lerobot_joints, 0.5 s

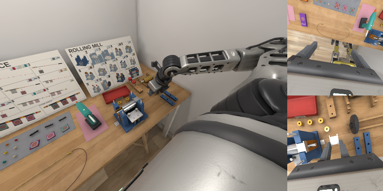R joints 102 91 -116 135 -117 65 50, 360 -335 94, 38 0 -93, -1 -100 0, 26. L joints 136 51 -102 111 -54 102 -119, 342 207 352, 0 0 -100, 0 -100 0, 110. Torso joints 391. Base. Head -40 46. Camera 101 -52 465, 53 -45 -72, -64 -77 0
{"right_j1.pos": 101.9, "right_j2.pos": 90.7, "right_j3.pos": -115.6, "right_j4.pos": 134.5, "right_j5.pos": -116.8, "right_j6.pos": 65.2, "right_j7.pos": 50.1, "right_grip.pos": 24, "left_j1.pos": 136.2, "left_j2.pos": 51.4, "left_j3.pos": -102.0, "left_j4.pos": 111.3, "left_j5.pos": -54.4, "left_j6.pos": 102.4, "left_j7.pos": -119.1, "left_grip.pos": 100, "t1.pos": 390.6, "forward.pos": 0.0, "left.pos": 0.0, "turn_left.pos": 0.0, "pan.pos": -40.0, "tilt.pos": 46.1}

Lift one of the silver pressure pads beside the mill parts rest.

{"right_j1.pos": 93.0, "right_j2.pos": 91.5, "right_j3.pos": -121.4, "right_j4.pos": 125.6, "right_j5.pos": -125.0, "right_j6.pos": 50.8, "right_j7.pos": 47.0, "right_grip.pos": 0, "left_j1.pos": 136.2, "left_j2.pos": 51.4, "left_j3.pos": -102.0, "left_j4.pos": 111.3, "left_j5.pos": -54.5, "left_j6.pos": 102.4, "left_j7.pos": -119.1, "left_grip.pos": 100, "t1.pos": 390.7, "forward.pos": 0.0, "left.pos": 0.0, "turn_left.pos": 0.0, "pan.pos": -40.0, "tilt.pos": 46.0}
